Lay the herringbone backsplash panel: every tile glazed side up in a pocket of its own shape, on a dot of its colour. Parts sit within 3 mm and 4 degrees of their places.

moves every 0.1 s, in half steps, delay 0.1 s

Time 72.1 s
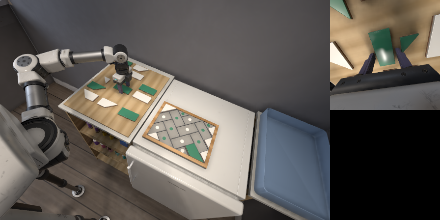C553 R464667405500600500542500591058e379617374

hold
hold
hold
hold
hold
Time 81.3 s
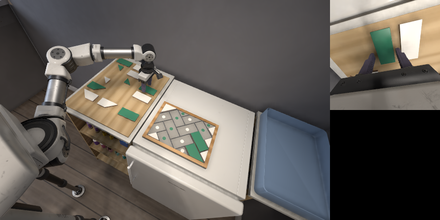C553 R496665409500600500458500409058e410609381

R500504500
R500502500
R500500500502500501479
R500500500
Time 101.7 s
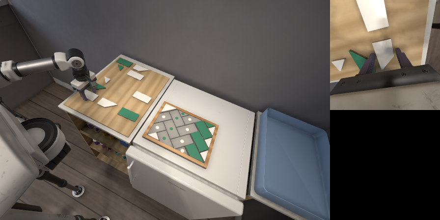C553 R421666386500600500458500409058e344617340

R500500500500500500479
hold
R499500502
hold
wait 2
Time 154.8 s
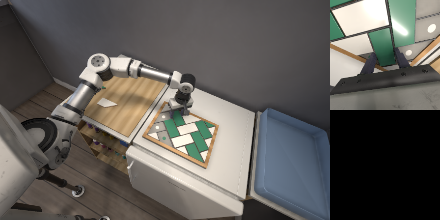C553 R540666364500600498406499465055e450608376

hold
hold
R500488500
R499472502
R496458505
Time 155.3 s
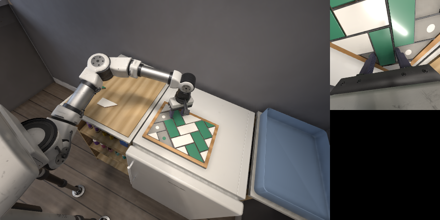C553 R540664364500600498406499465055e450608376

R487452512500500500485
R470460529
R451472550
R432486569
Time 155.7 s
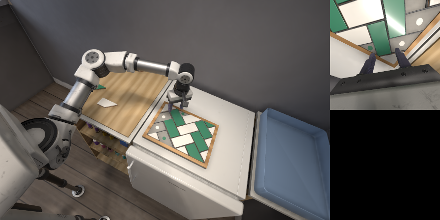C553 R535655369500600498406499465050e446604376

R421494580
R415498586
R412500587501498503500
R412502587
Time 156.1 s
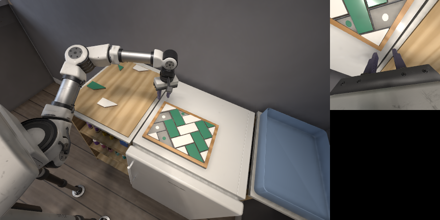C553 R517653386500600498407499464040e430603379

R415500586
R414500588
R414500588
R412500587503500499500e442514500
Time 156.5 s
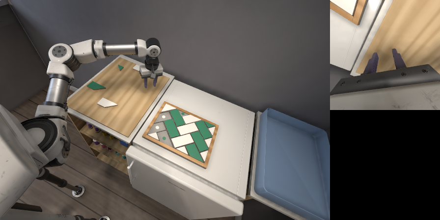C553 R498653405499600498407499464040e414604380

R412500587e447516499
R414502588502498501500
R414504588
R414508588
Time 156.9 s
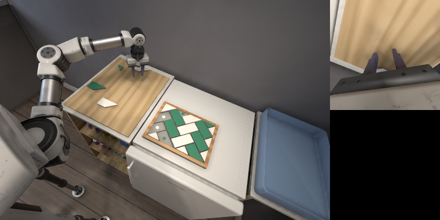C553 R479654424500600499407499463040e403607380

R415514586
R418520583
R422522578502498501500
R435520565
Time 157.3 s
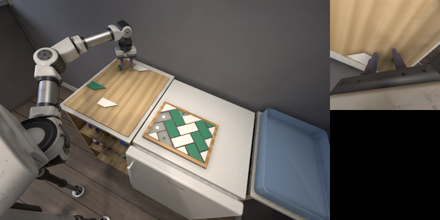C553 R461657443499600499407499463040e397611380

R452518548
R472512528
R486504514
hold
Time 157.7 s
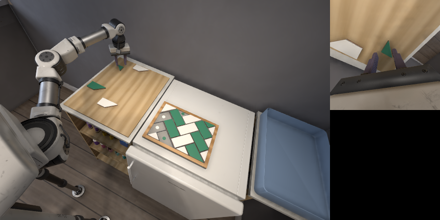C553 R451660452499600500407499462040e397614381

hold
hold
hold
hold
R500510500
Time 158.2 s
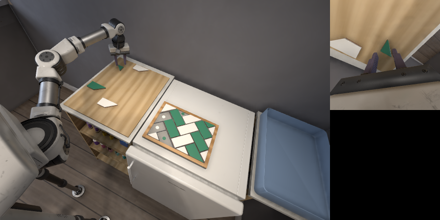C553 R451660452499600500407499462040e397614381

R500520500
R500524500
R500522500
R500516500
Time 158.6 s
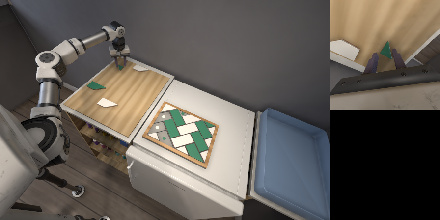C553 R451664452499600500407499462040e396615381

R500510500
hold
hold
R500500500501500498479
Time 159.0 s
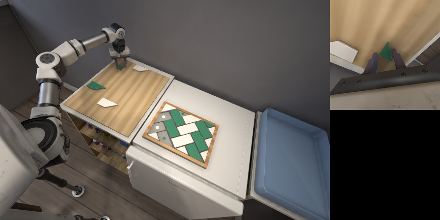C553 R451666452499600500407499462040e396617381

hold
R500500500500500500500
hold
hold
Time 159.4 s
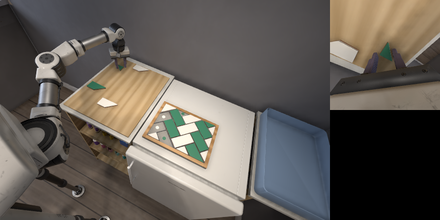C553 R451666452500600500407500462031e396617381

hold
hold
hold
R500486500
R503472499
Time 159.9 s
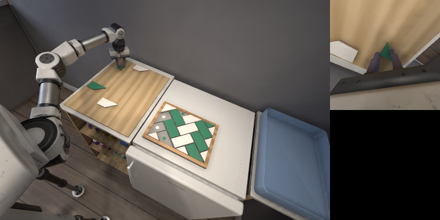C553 R451666452500600500407500462030e396617381

R506456496500504500500
R512448490500510500500
R532456471500524500500
R554470452500538500500
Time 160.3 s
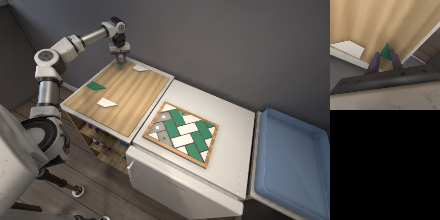C553 R453656450500600500405500468030e397613380

R575484436499552502500
R588494424499562502500
R595500418500566500500
R595500416498566499500
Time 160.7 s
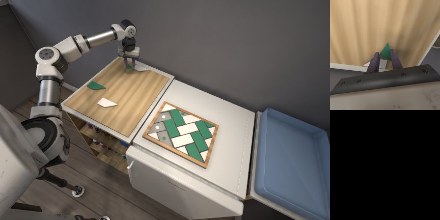C553 R470653435499600501400499509030e400610380

R595500416498568499500
R595500416498568499500
R595500416498566499500
R596500418498566499500
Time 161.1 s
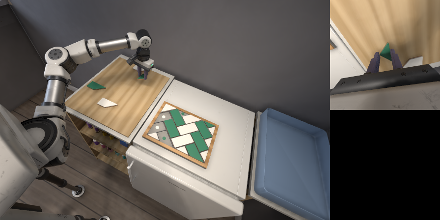C553 R491653417499600500418499557030e408610382

R596500418498568499500e568512506
R595500418500568500500e573512504
R595502416500568500500
R595504416500566500500
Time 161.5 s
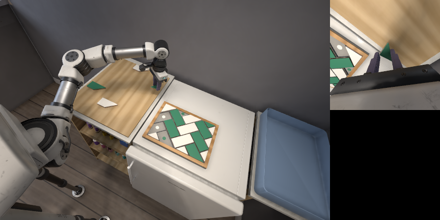C553 R512653399499600500456499590030e423611383

R596510418498566499500
R595516418499566497500
R591520421501564498500
R585524425501560498500
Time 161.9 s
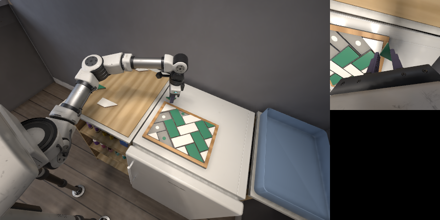C553 R533656381500600500506500600030e442613381

R572522439500550500500
R553518456500538500500
R531510473498522499500
R515506488499510497500
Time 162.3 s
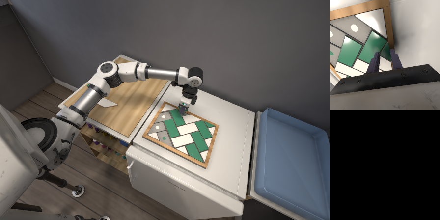C553 R547660369499600500539500592030e458616376

R504502495501504498500
R501500498
hold
hold
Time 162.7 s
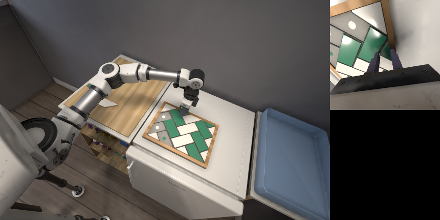C553 R549661368500600500542500591030e459617375

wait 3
R499506502
R497512501
R498514499
R500512500
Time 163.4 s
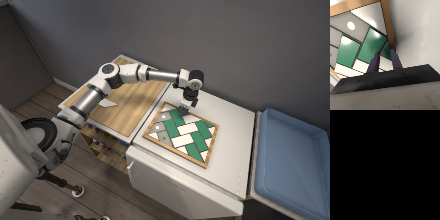C553 R548663368500600500542500591030e459617375

R500510500
R500506500
R500504500
R500504500
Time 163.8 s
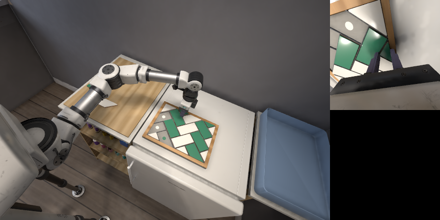C553 R548664368500600500541500591030e459618376

hold
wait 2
R500502500500500500510
R500502500500500500508
hold
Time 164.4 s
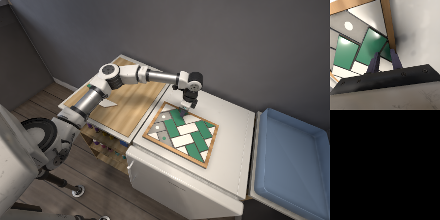C553 R548665368500600500541500591030e459619376

hold
hold
hold
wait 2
R500490500
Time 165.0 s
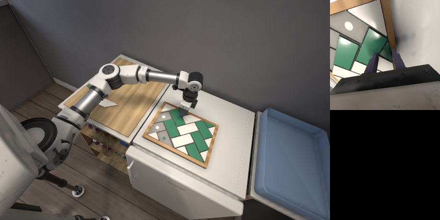C553 R548665368500600500542500591038e459619376

R499476502
R496460505
R491452514500500500520
R475460533
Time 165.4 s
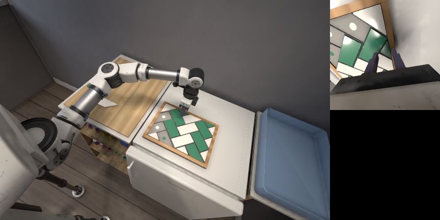C553 R548659369500600500542500591038e459616375

R456474554
R442486575
R431496588
R425500592500502500500
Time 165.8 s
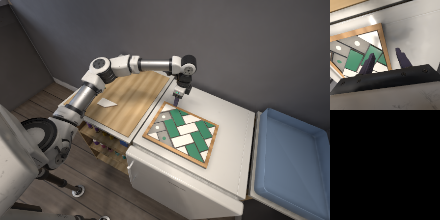C553 R537653382500600500542500591058e451614378

R425500594
R426500596
R426500596
R426500596
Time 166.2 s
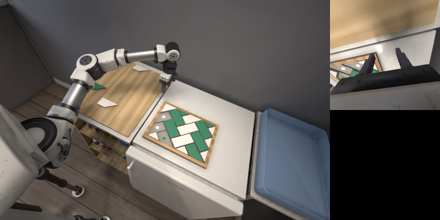C553 R521654403500600500542500591058e436615382

R424500595502502501500
R425502594
R427504594
R426508596499500502500
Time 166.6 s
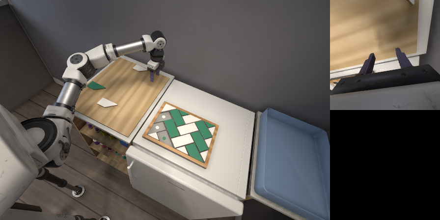C553 R504654423500600500543500590058e426615384

R426514596499502502500
R428520591
R433524584
R446522572
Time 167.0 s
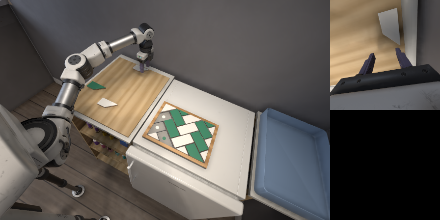C553 R486658446500600499544501590058e423618385

R461516554
R477510532
R488506515
R498502506
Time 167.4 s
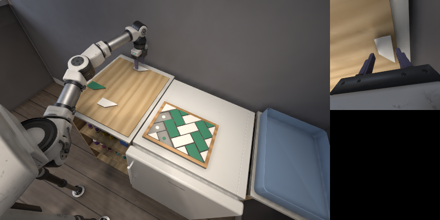C553 R480660454500600499544501590058e425619385

R499500502
hold
hold
hold
R501510498
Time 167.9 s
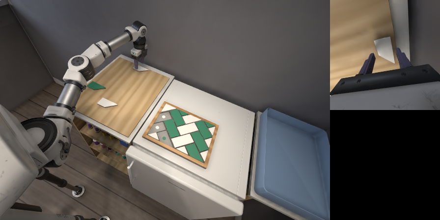C553 R480661454499600500544501590058e425619385

R501520498501500498500
R500524500
R500520500
R501516498
